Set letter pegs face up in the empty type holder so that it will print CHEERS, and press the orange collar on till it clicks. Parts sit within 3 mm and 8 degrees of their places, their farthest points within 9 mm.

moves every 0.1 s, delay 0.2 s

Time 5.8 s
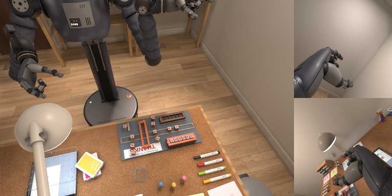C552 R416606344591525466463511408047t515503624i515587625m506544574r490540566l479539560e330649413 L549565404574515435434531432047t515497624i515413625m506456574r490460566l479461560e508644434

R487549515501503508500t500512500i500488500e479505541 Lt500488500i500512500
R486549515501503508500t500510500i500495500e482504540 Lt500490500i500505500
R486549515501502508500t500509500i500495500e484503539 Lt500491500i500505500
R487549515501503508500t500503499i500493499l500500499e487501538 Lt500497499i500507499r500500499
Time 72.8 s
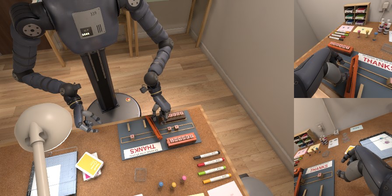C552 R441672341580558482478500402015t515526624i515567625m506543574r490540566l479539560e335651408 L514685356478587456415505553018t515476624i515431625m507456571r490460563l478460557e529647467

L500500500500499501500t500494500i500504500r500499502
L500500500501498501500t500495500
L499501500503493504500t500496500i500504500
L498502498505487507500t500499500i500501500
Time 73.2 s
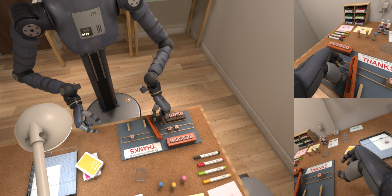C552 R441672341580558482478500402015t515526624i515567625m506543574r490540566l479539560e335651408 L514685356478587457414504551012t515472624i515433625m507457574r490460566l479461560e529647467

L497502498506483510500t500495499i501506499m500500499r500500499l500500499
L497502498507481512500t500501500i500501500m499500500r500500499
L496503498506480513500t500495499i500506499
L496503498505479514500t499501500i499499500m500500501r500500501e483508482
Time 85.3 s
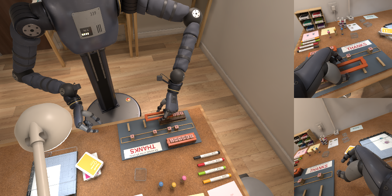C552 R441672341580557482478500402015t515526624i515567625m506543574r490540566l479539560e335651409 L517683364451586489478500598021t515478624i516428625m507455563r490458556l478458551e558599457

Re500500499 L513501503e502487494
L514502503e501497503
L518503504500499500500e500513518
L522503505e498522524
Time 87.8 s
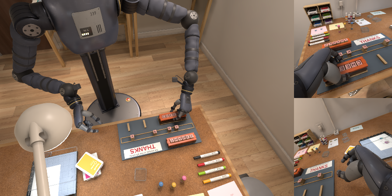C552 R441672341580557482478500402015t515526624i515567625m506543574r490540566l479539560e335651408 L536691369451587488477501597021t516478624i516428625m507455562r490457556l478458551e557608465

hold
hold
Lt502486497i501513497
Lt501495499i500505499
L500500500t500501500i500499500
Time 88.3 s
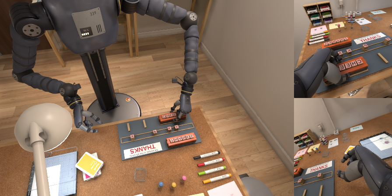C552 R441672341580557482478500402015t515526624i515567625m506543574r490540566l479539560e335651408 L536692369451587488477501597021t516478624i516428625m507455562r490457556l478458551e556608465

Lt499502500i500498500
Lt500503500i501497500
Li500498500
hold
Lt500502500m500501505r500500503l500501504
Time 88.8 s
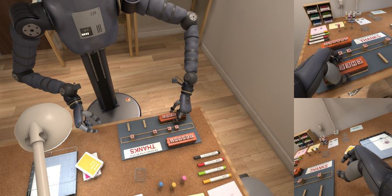C552 R441672341580557482478500402015t515526624i515567625m506543574r490540566l479539560e335651408 L536692369451587488477501597027t516481624i516424625m507455562r490457556l478458551e556608465

Lt499502500m500502507r500501504l500501503
Lm500501508r500502507l501502505
Li500499500m500500506r500501504l500500503
L500497500m500500504r500499503l500500503
L500493500m500500503r500500502l500500502
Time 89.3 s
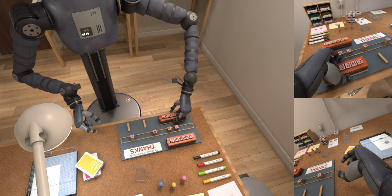C552 R441672341580557482478500402015t515526624i515567625m506543574r490540566l479539560e335651408 L536692369451587488477501597027t515483624i515424625m507457570r490459562l478460555e556608465

L500491500r500500502
L500491500l500500501
L500493500r500501501l501500501
L500496499t500497500i500502500r500501502l501501502
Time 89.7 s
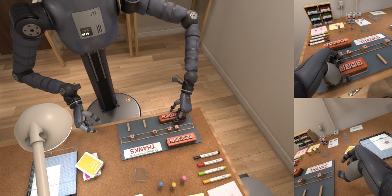C552 R441672341580557482478500402015t515526624i515567625m506543574r490540566l479539560e335651408 L536689369451587488477501597028t515483624i515423625m507457574r490459564l478460558e557606465

Lt500488500i500511500r500501501
Lt500489500
L500500499t500497500i500502500
Lt500499500i500501500
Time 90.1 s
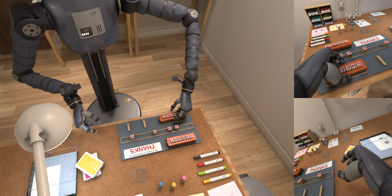C552 R441672341580557482478500402015t515526624i515567625m506543574r490540566l479539560e335651408 L536688368451587488477501597018t515476624i515430625m507457574r490460566l479461560e557605465

Lt500499500i500502500
L499501500t500494499i500507499m500500498r500500498l500499498
Lt500499500i499500500m499500500r500499500l500499500
Lt500496499i500503499m499500500
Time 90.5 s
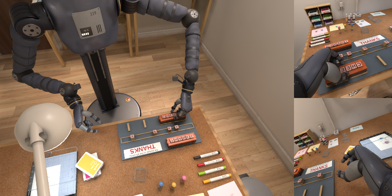C552 R441672341580557482478500402015t515526624i515567625m506543574r490540566l479539560e335651408 L536688368451587488477501597013t515473624i516433625m507457574r490460566l479461560e557605465

Lt500501501i500499501m500500501r500500501l500500501
Lt500498500i500502500
Lt501494499i501506499m500500498r500500498l500500498
L500502500t500501500i499500500m500500501r500501500l500501500
L500504500i499498501m500500501r500500501
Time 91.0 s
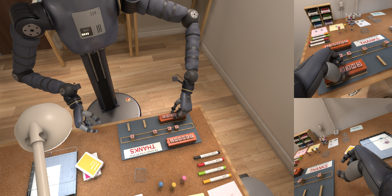C552 R441672341580557482478500402015t515526624i515567625m506543574r490540566l479539560e335651408 L536688368451587488477501597009t515470624i515436625m506457574r490460566l479461560e557605465

L500506500t499505501r500500501
L500508501
L499510501t498504501i500497500
L499513501t497505501
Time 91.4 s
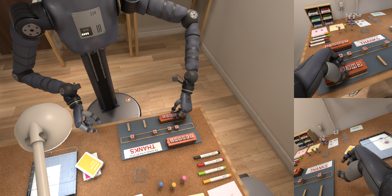C552 R441671341580557482478500402015t515526624i515567625m506543574r490540566l479539560e335651408 L536688368451586487477501597007t517469624i515437625m506457574r490460566l478461560e557607465

L499514501i499496501
L498516502t495504501
Lt493504501i499500500
L495515502t490504501i500501500
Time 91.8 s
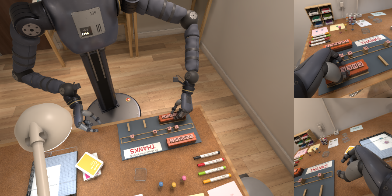C552 R441671341580557482478500402015t515526624i515567625m506543574r490540566l479539560e335651408 L537689368451586487477501597010t520471624i515434626m506457574r490460566l478461560e557608465

Lt489505501
Lt488505501
Lt487508500i500498499
L495510502t486511500i500496499
L496506502t485510500i500497499
L498503502t486516500i500494500
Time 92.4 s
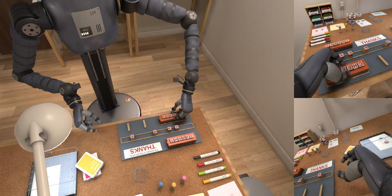C552 R440671341580557482478500402015t515526624i515567625m506543574r490540566l479539560e335651408 L537689368451586488477501597011t519471623i515434625m506457574r490460566l478461560e557607465

L499501503t488516500
L500498504t489526499i500488500
L501496504t494527498i500487500e502494502
L501485501t507508500e504487502
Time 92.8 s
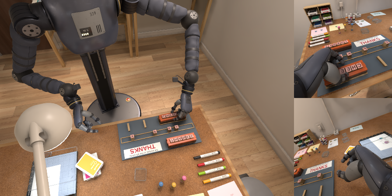C552 R440672341580557482478500402015t515526624i515567625m506543574r490540566l479539560e335651408 L536689368451587489477500597026t508483624i515427625m506457574r490460566l478461560e557606465

L501478500500500501500t510496501
L509476503499497504500t508492502
L520478509498493507500
L532481515497489510500
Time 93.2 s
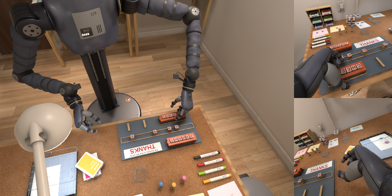C552 R441672341580557482478500402015t515526624i515567625m506543574r490540566l479539560e335651408 L537681368450586488476500597045t513495624i515415625m506457574r490460566l478461560e559601468

L541484520495486513500t500499500
L545485521494484515500
L545484521493483515500
L542485519492485513500e492508524
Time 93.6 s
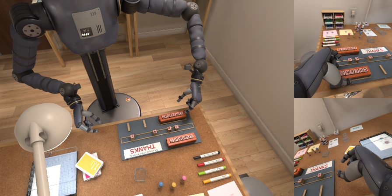C552 R441671341580557482478500402015t515526624i515567625m506543574r490540566l479539560e335651408 L552673375440576473459501591041t515492624i515415625m506457574r490460566l478461560e557602481

L537487517493487511500e492511519
L525492512495491508500
L513496506497495504500
L505498502498497502500
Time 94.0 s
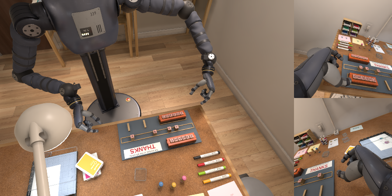C552 R441672341580557482478500402015t515526624i515567625m506543574r490540566l479539560e335651408 L569666382436560452440500580041t515492624i515415625m506457574r490460566l478461560e554605489

hold
L500500500500500500500
hold
hold
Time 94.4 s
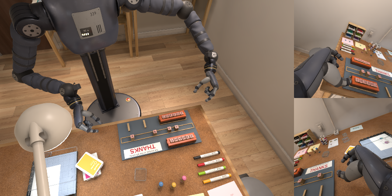C552 R441672341580557482478500402015t515526624i515567625m506543574r490540566l479539560e335651408 L571665383436557449438500578041t515492624i515415625m506457574r490460566l478461560e554605490

hold
hold
hold
hold
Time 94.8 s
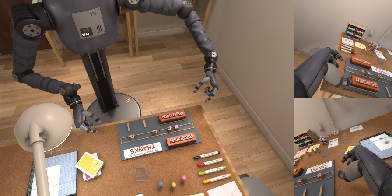C552 R441672341580557482478500402015t515526624i515567625m506543574r490540566l479539560e335651408 L571665383436557449438500578041t515492624i515415625m506457574r490460566l478461560e554605490

hold
hold
hold
hold
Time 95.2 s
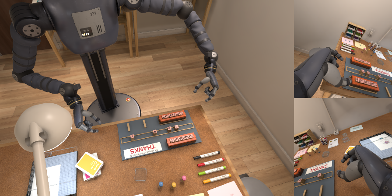C552 R441672341580557482478500402015t515526624i515567625m506543574r490540566l479539560e335651408 L571665383436557449438500578041t515492624i515415625m506457574r490460566l478461560e554605490

done
